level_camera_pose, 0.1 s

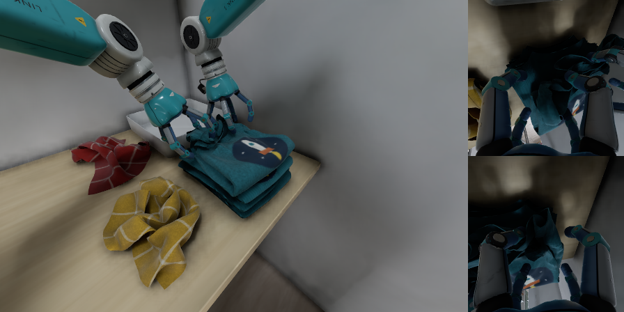R -1 203 437, 33 94 -10, 94 -33 -1, 78, tips 0 -46 123, 46 0 123, 0 46 123, -46 0 123. L -93 205 343, 49 87 10, 8 -16 98, 78, tips 0 46 123, 46 0 123, 0 -46 123, -46 0 123. Base. Head -28 36. Camera 1103, 0 59 81, 100 0 0
R500551359533594490594467499078t500500500i500500500m500500500r500500500 L477551336549587510508484598078t500500500i500500500m500500500r500500500 B500500500 E500500

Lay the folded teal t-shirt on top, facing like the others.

R499551360532594491595467498078t500499500 L476551336548587511508483598079r499500500
